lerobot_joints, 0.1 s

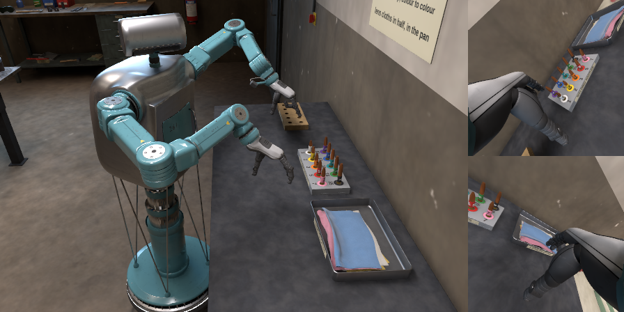R joints 90 37 -80 111 47 -85 73, 543 -127 182, 7 0 -100, 100 0 7, 96, tips 15 -12 123, 21 105 124, 4 106 126. L joints -28 111 30 132 58 -53 71, 461 306 192, 9 0 -100, -100 1 -9, 72, tips 15 12 123, 15 -106 124, 7 -44 74. Torso joints 314. Base. Camera 825 -1049 846, -35 78 -52, 92 39 -3
{"right_j1.pos": 89.7, "right_j2.pos": 37.1, "right_j3.pos": -79.9, "right_j4.pos": 111.3, "right_j5.pos": 47.5, "right_j6.pos": -84.8, "right_j7.pos": 72.6, "right_grip.pos": 100, "right_thumb_x.pos": 15.4, "right_thumb_y.pos": -12.2, "right_thumb_z.pos": 122.9, "right_index_x.pos": 21.3, "right_index_y.pos": 105.3, "right_index_z.pos": 124.3, "right_middle_x.pos": 4.0, "right_middle_y.pos": 106.0, "right_middle_z.pos": 125.8, "left_j1.pos": -27.7, "left_j2.pos": 110.7, "left_j3.pos": 30.4, "left_j4.pos": 132.0, "left_j5.pos": 58.0, "left_j6.pos": -53.1, "left_j7.pos": 70.7, "left_grip.pos": 75, "left_thumb_x.pos": 15.0, "left_thumb_y.pos": 12.4, "left_thumb_z.pos": 123.0, "left_index_x.pos": 15.5, "left_index_y.pos": -105.5, "left_index_z.pos": 123.8, "left_middle_x.pos": 6.5, "left_middle_y.pos": -43.8, "left_middle_z.pos": 74.3, "t1.pos": 313.9, "forward.pos": 0.0, "left.pos": 0.0, "turn_left.pos": 0.0}

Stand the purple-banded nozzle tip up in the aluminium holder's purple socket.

{"done": true}
